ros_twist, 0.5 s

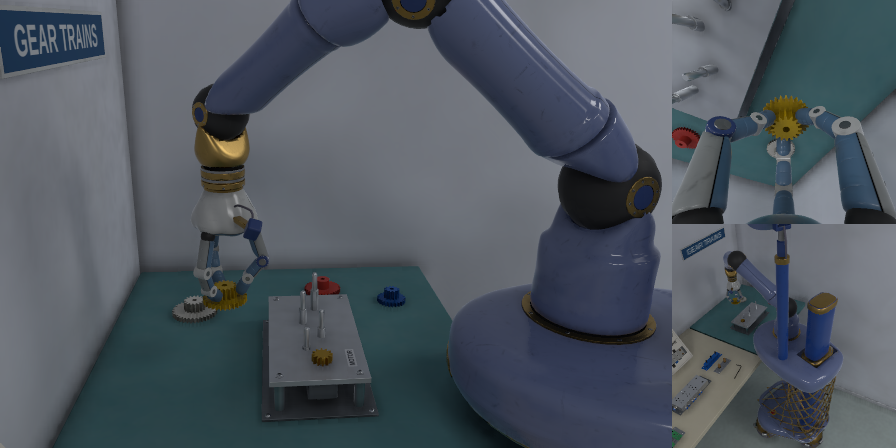R 551 -14 115, 1 -1 -100, 97 25 1, 29, tips 0 -20 145, 20 12 146, -21 12 146. Base. Camera 256 740 478, 17 -93 -32, -98 -18 2

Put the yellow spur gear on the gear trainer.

twist: {linear: {x: -0.208, y: 0.058, z: 0.033}, angular: {x: 0.00, y: -0.02, z: -0.54}}
gripper: {position: 0.014}
thumb: {thumb_x: 0.000, thumb_y: -0.003, thumb_z: 0.003}
index: {index_x: 0.000, index_y: 0.000, index_z: 0.000}
middle: {middle_x: 0.000, middle_y: 0.000, middle_z: 0.000}
cmd_vel: {linear: {x: 0.000, y: 0.000}, angular: {z: 0.000}}
